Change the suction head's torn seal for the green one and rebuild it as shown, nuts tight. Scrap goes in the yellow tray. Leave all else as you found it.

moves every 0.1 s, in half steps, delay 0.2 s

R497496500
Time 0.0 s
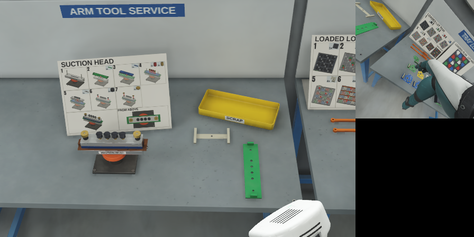C545 R638794471500600500501500600096t515488623i521606624m504606625r487607622l472604602e662804396

hold
Ri501500500r500489501l500498501
Ri502500500m501500500r500458494l502476507
Rm502500500r502436467l506446496
Rr503447447l507438468
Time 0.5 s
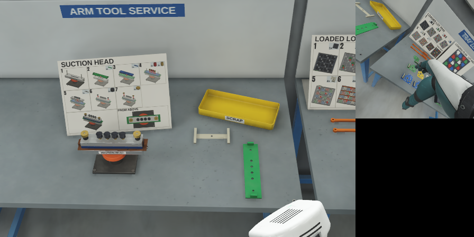C545 R638795471500600500501500600096t515488623i522605624m504606625r487592623l472599605e661804396

Ri501500500r502475452l504460454
R497496498
Rl501500485
Rr500500498l501500497
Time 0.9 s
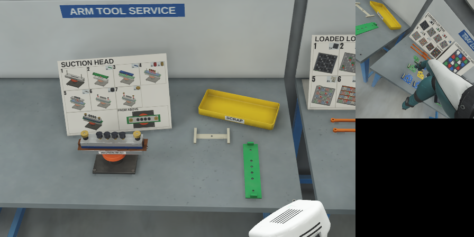C545 R638794471500600500501500600096t515488623i524605624m506606625r490540569l478539566e662804395

R490488500503496500500l501500498
R480474500507488498500
R463456500514478495500r500500499l500500498
R447440498520468493500l500500498
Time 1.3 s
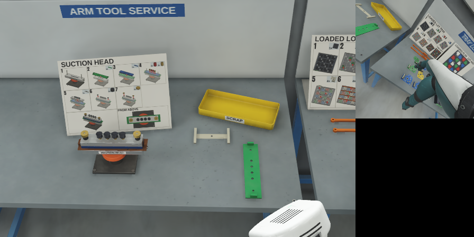C545 R636792471501600503497497600096t515488623i524605624m506606625r490540567l479539562e661803396

R438428497523462492500
R434424492524460490500
R435424487528460488500
R439426482528460488500
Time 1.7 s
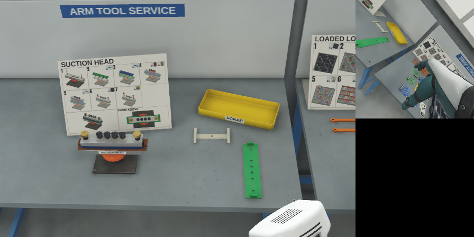C545 R625779471504598519471483594096t515488623i524605624m506606625r490540566l478539560e658802405

R449436482523466489500
R461452486516474492500
R475472494511486495500
hold
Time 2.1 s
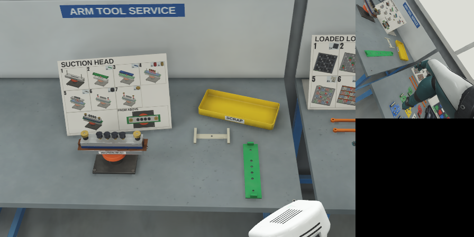C545 R615766468505593537447471580096t515488623i524605624m506606625r490540566l478539560e656798411

hold
R497496498
hold
hold
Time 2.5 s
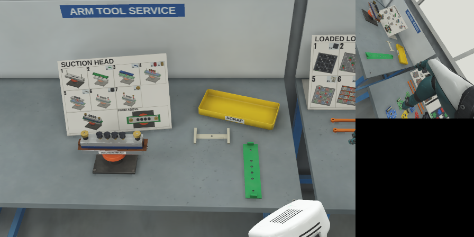C545 R614765468505592539446470578096t515488623i524605624m506606625r490540566l478539560e656798411

R497486498e505490489
R498472496e501478491
R496458495e498466493
R495450496e491462499
R496442499e484456508
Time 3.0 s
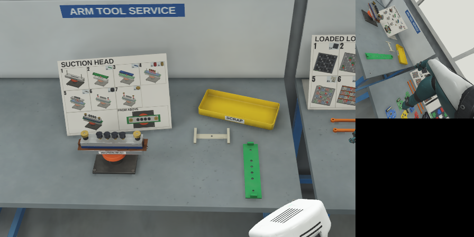C545 R614762468505592539446470578096t515488623i524605624m506606625r490540566l478539560e655794412

R496440499e482456511
R496446499501498498500e488458503
R497454500e494462498
R497460500500500500500e496466495
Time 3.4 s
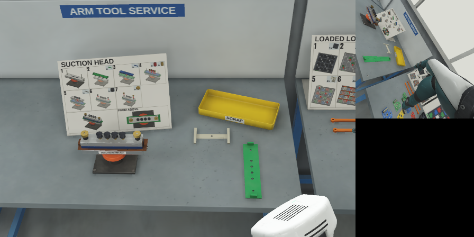C545 R613750467505592539446469578096t515488623i524605624m506606625r490540566l478539560e650785415

R496458499e496464495
R496460499e499464492
R496460499e499464492
R496462499e499464492
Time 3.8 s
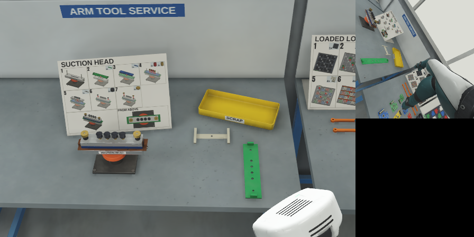C545 R614741468504592539445469578096t515488623i524605624m506606625r490540566l478539560e648777415

R497460500e499464494
R497462500e501464491
R496462499e501464491
R496462499e503464490
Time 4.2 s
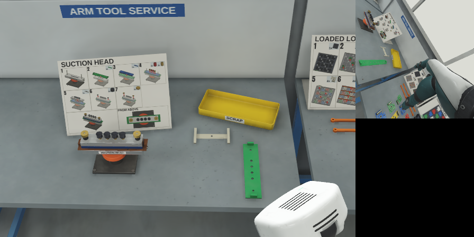C545 R614733468504592539445469578096t515488623i524605624m506606625r490540566l478539560e646770415

R496470499e509468481
Re513480479
R498494499498500499500
hold
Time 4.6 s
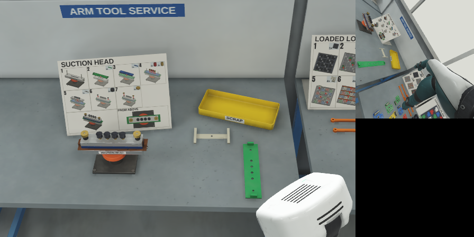C545 R613727468505592539445470578096t515488623i524605624m506606625r490540566l478539560e646764414

R497494500500500500500
hold
hold
B500501500
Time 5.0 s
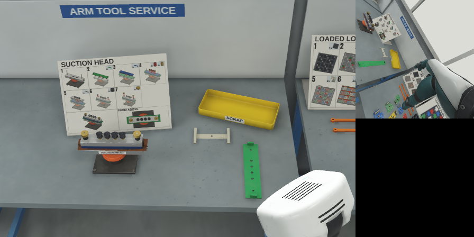C545 R614728468505592539445470578096t515488623i524605624m506606625r490540566l478539560e646764414

B501505500
B502511500
B503517500
R487494501 B504522500
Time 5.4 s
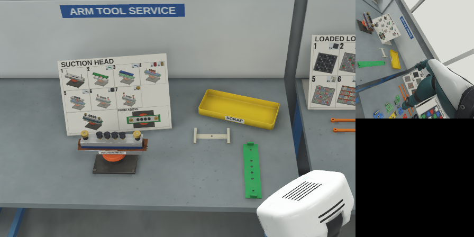C545 R613728468505592539445470578096t515488623i524605624m506606625r490540566l478539560e643764415

B505527499
B506531499
B507536499
B508541500
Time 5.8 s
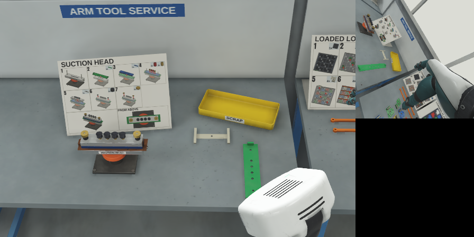C545 R602727470505592539445470578096t515488623i524605624m506606625r490540566l478539560e632764417

B508546500
B509550499
B510553499
B510557499
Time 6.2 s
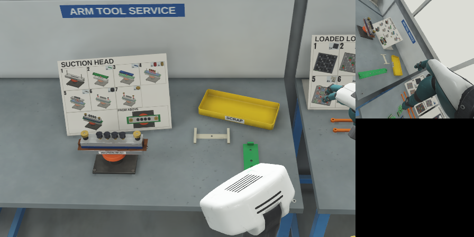C545 R584728474505592539445470578096t515488623i524605624m506606625r490540566l478539560e612764421

B511561499
B512564499
B512566499
B512568499
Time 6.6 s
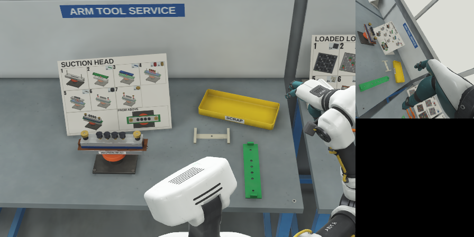C545 R559727478505592539446470578096t515488623i524605624m506606625r490540566l478539560e587764426

B513570499
B513572499
B513572499
B514574499
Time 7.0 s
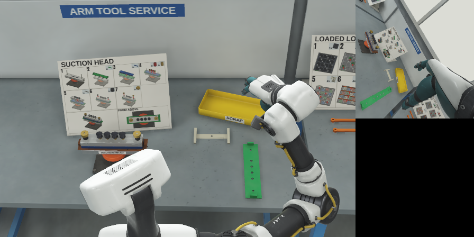C545 R529727484505592539446470579096t515488623i524605624m506606625r490540566l478539560e557764431

B514574499
B513573499
B513573499
B513571499
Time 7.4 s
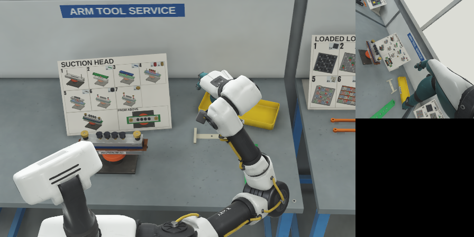C545 R498727490505592539446470579096t515488623i524605624m506606625r490540566l478539560e525764437

B513569499
B512568499
B512566499
B512563499
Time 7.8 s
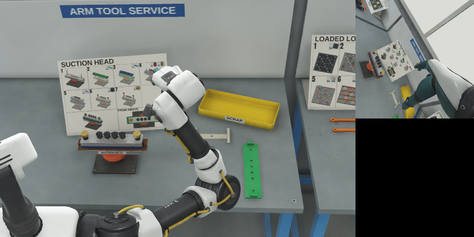C545 R467727497505592539446470579096t515488623i524605624m506606625r490540566l478539560e495764443

B511561499
B510558499
B510554499
B509549500
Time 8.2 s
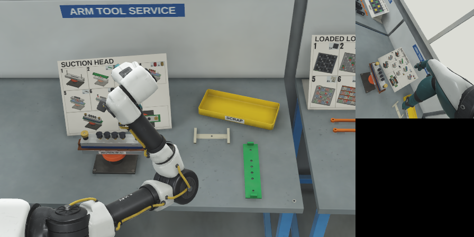C545 R440727502505592538447470579096t515488623i524605624m506606625r490540566l478539560e469764448

B508546500
B508542499
B507537499
B506532500
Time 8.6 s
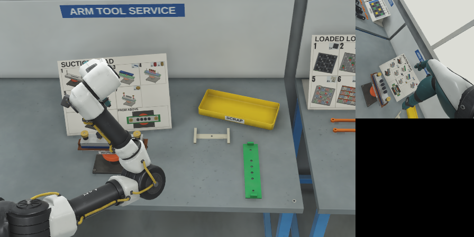C545 R419727507506592538447470579096t515488623i524605624m506606625r490540566l478539560e449764452

B505527500
B504522499
B503517499
B502511500
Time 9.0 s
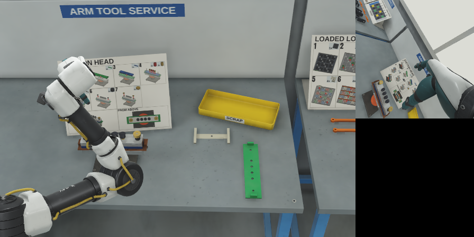C545 R406727509506592538447470579096t515488623i524605624m506606625r490540566l478539560e437764454

B501506500
hold
hold
hold
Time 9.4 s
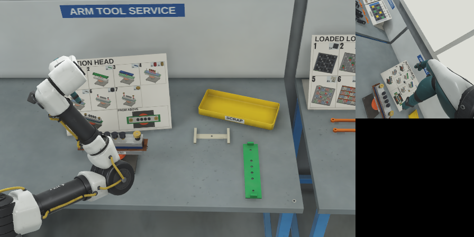C545 R402727510506592538447470579096t515488623i524605624m506606625r490540566l478539560e434764455

hold
hold
hold
hold
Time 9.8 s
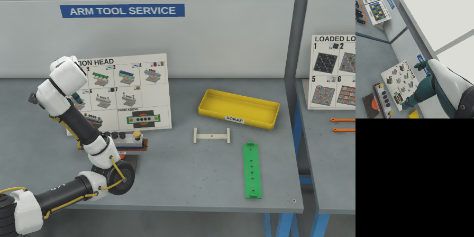C545 R402727510506592539447470579096t515488623i524605624m506606625r490540566l478539560e433764456

hold
hold
E493501
E473502
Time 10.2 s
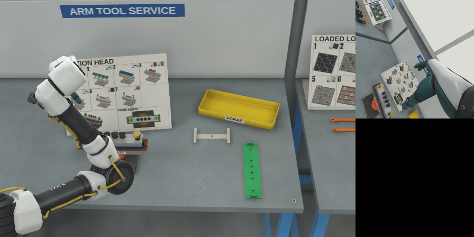C545 R402727510506592539447470579096t515488623i524605624m506606625r490540566l478539560e433764456

E442505
E409508
E381511
E361513
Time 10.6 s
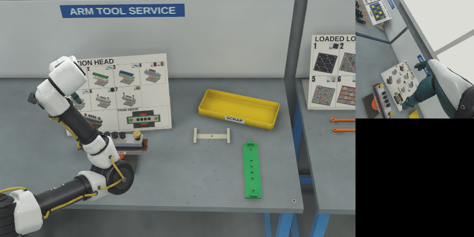C545 R402727510506592539447470579096t515488623i524605624m506606625r490540566l478539560e433764456

E352513
E356513
E371511
E397509
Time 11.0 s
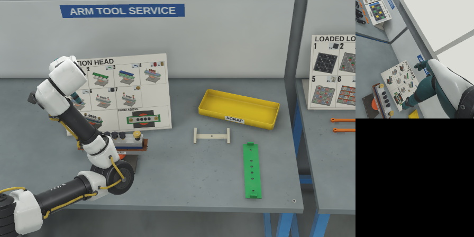C545 R402727510506592539447470579096t515488623i524605624m506606625r490540566l478539560e433764456

E430506
hold
hold
hold
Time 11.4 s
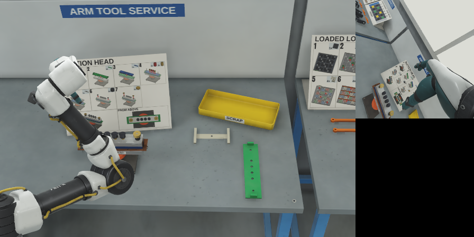C545 R402727510506592539447470579096t515488623i524605624m506606625r490540566l478539560e433764456

hold
hold
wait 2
R501502516500508507500t500511501i500485501m500488500
R507508539500518517500
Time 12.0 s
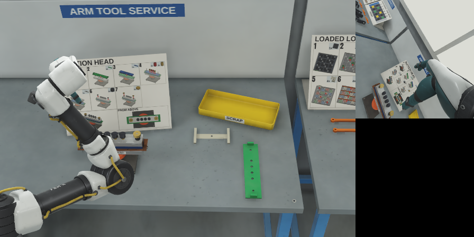C545 R402727510506592539447470579096t515488623i524605624m506606625r490540566l478539560e433764456

R514520563497532528500t500513501i500487500m500488500
R519532581495542535500t500512500i500490500m500488500
R521548585493546536500t500513500i500488500m500488500
R519560579491548533500t500512500i500488500m500488500
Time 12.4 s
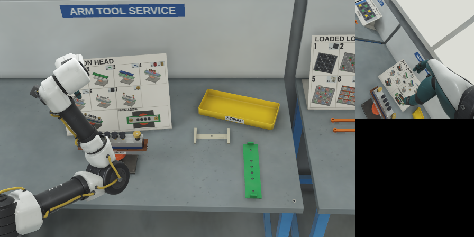C545 R405731520497593537466465587077t515500624i524590625m506593625r490540566l478539560e424771461

R514572568488548529500t500512500i500496500m500489500
R509580559486550526500t500504500i500496500m500495500
R505586550483548521500t500503500m500495500
R497590543482546517500t500498500i500499500m500499500
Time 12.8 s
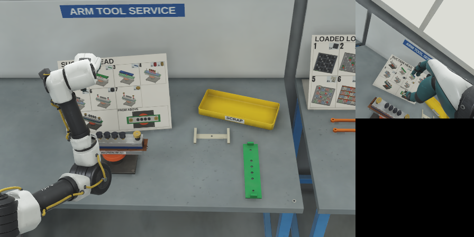C545 R408745536486594532507469595049t515515624i524579625m506579625r490540566l478539560e408781465

R492596534482546512500t501510499i500495500m500494499r500500499l501500498
R487598523481544508500t500502500i500499500m500499500r500501500l501500499
R478598515479542505500t501512498i500493499m500494498r500500499l501500499
R473596506478540500500t499497500i500501500m500502500r500500501l500500501
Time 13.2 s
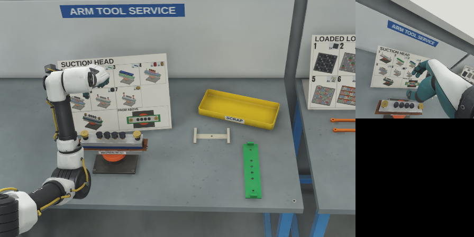C545 R408765545483595524541484590041t515519624i524575626m506574625r490540565l479539559e392788466

R464594497478538496500
R456592491477536491500
R448586484477534487500
R445580479479530483500i500501500
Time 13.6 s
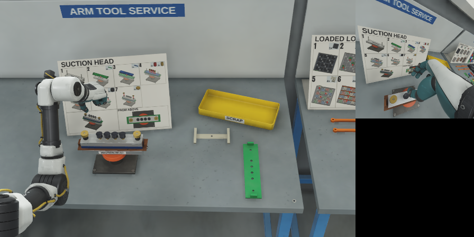C545 R402786546488598513565498576041t515519624i524574625m506575625r490540566l479539560e374794464

R456564481484520487500
R473544489492510491500
R491522494
R498506497499502498500
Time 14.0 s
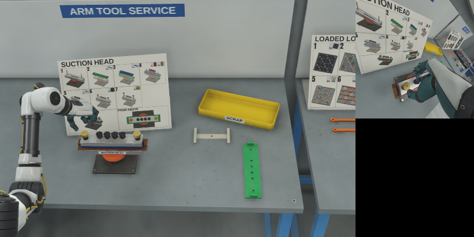C545 R393802542499600501578500563043t515518624i524576626m506576625r490540566l479539560e361797459

hold
hold
hold
hold
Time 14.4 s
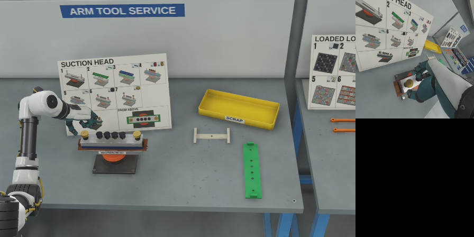C545 R393804541500600500579500562043t515518624i524576626m506576625r490540566l479539560e361797459

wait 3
R498494497
R495492496
hold
hold
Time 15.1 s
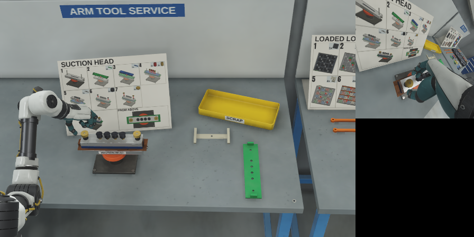C545 R393804541500600500579500562043t515518624i524576626m506576625r490540566l479539560e360797459

hold
R502514499t500505500i500495500m500496500
R502528499
R501530497i500495500m500496500
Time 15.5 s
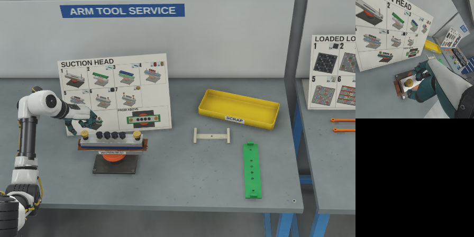C545 R393805541500600500579500562042t515518624i524575626m506575625r490540566l479539560e361797459

R498520497t500504500i500494500m500496500
R498508497t500503500i500495500m500496500
Rt500503500i500494500m500496500
Rt500503500i500494500m501496500
